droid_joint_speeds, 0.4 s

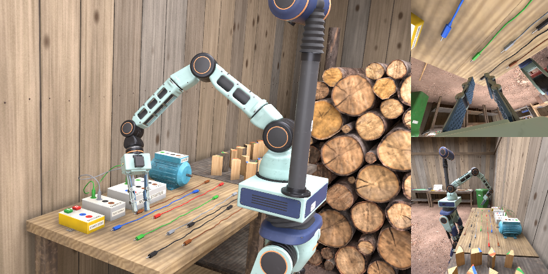R joints -4 51 18 92 13 59 43, 429 242 122, -43 30 -85, -56 -83 -2, 31. Torso joints 427. Base. Camera -438 1335 646, 49 -85 -19, -86 -51 6

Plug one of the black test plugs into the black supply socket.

[0.31, 0.04, 0.17, 0.34, 0.47, -0.19, -0.04, 0.78, 0.000, 0.000, 0.000, 0.000]
